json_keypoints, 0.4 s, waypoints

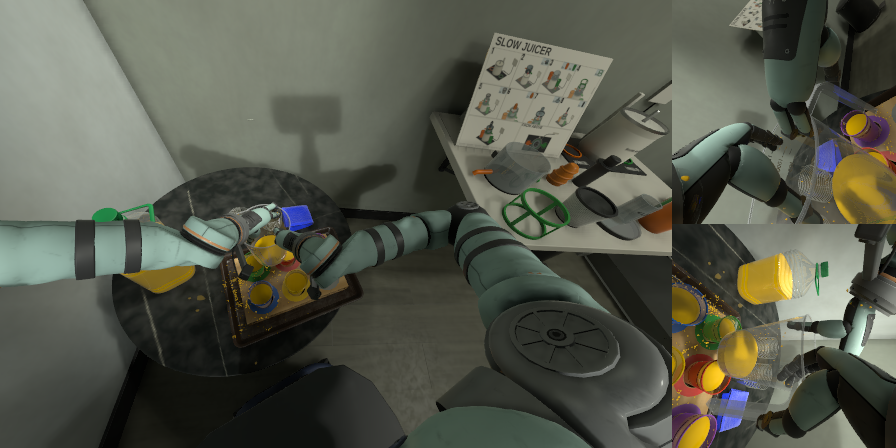R 497 -149 665, 39 -41 -82, 73 68 1, 44, tips 13 11 105, 18 67 105, 4 69 105. L 557 -85 671, 30 -9 -95, -46 86 -22, 81, tips 13 8 104, 17 -91 103, 4 -94 104. Base. Head -29 39. Camera 245 -42 1172, 42 -37 -83, -45 -88 16
{"right": {"points": [450.4, -99.8, 764.2, 474.0, -170.9, 665.1, 520.9, -126.8, 665.6], "thumb": [13.3, 11.2, 104.6], "index": [18.4, 67.0, 105.5], "middle": [3.8, 69.4, 105.5]}, "left": {"points": [521.6, -74.3, 785.2, 534.5, -41.4, 660.0, 580.4, -128.0, 682.4], "thumb": [12.9, 8.1, 104.0], "index": [17.5, -91.4, 103.3], "middle": [3.8, -93.5, 103.7]}, "base": [0.0, 0.0, 0.000], "head": [-0.498, 0.680]}

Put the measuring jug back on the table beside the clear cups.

{"right": {"points": [448.1, -98.8, 763.9, 477.4, -165.1, 665.0, 514.0, -130.8, 665.6], "thumb": [18.4, 45.5, 94.6], "index": [17.4, 43.5, 100.3], "middle": [3.2, 53.1, 101.6]}, "left": {"points": [524.9, -74.1, 783.8, 536.8, -40.6, 658.7, 583.4, -126.8, 680.3], "thumb": [12.3, 37.9, 85.1], "index": [18.1, -92.4, 102.5], "middle": [-2.2, -121.7, 88.7]}, "head": [-0.495, 0.681]}
